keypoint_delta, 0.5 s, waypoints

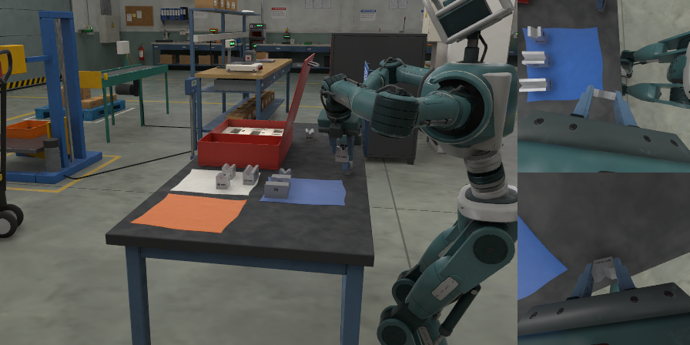R 314 467 1696, 0 100 1, 42 -1 91, 35. L 240 336 1386, 19 88 43, 91 1 -41, 35. Base. Camera 503, 0 28 96, 100 -1 0

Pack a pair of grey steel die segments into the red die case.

R517432509517500530481501468 L501500500467499514530499486
